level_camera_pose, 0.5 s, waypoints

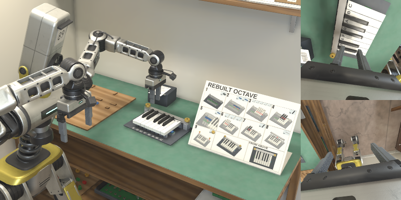R -221 692 1132, 0 100 0, -51 0 -86, 110. L 41 890 1743, 0 100 -1, -55 0 -83, 36. Base. Camera 1033, 1 46 89, 100 -2 0
R445673533500600500449500414110 L510723686500600499445500417036 B500500500

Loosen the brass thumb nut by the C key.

L505728700500600500400500491036
